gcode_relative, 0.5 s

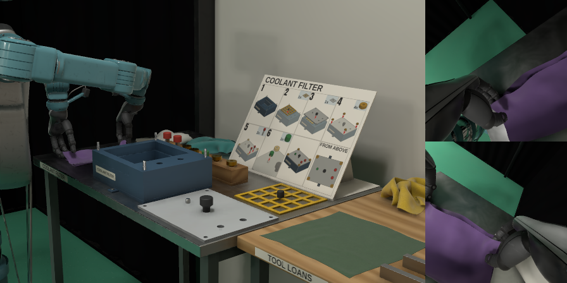R 517 29 31, -18 -35 -92, 11 92 -37, 23, tips 15 28 124, 21 66 125, 4 66 125. L 318 31 32, 11 -56 -82, 17 -80 57, 24, tips 14 -27 124, 21 -66 125, 4 -66 125. Base. Camera -447 -1663 511, 60 76 -24, 79 -62 0

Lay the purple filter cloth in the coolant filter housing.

T1 G91 G1 X0.3 Y25.8 Z9.4 A2.2 B-0.4 C0.4 S25.1
T1 M100 (thumb) 0.8 -2.5 0.0
T1 M100 (index) 0.0 0.9 0.0
T1 M100 (middle) 0.0 1.7 0.0
T2 G91 G1 X-0.2 Y25.8 Z9.7 A0.0 B0.0 C0.0 S24.9
T2 M100 (index) 0.0 -0.9 0.0
